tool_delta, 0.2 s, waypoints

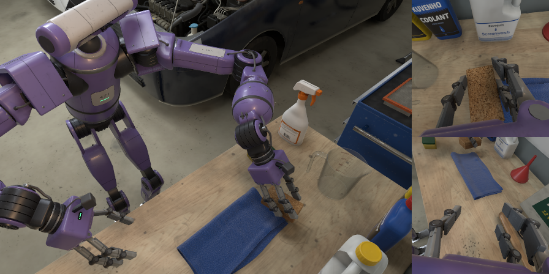R -201 677 300, 70 71 6, 8 0 -100, 85. L 248 736 434, 51 76 -40, -62 0 -79, 61. Camera 831, 0 72 69, 100 0 0

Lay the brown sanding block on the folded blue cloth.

R500500500 L484544487495500505491
